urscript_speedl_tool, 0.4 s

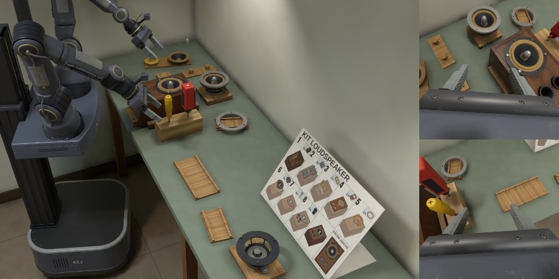R -193 1090 1492, 68 73 7, 9 0 -100, 80. L -232 1091 1944, 67 73 -14, -21 0 -98, 80. Base. Camera 2109, 0 63 77, 100 0 0

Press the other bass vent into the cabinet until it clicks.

halt
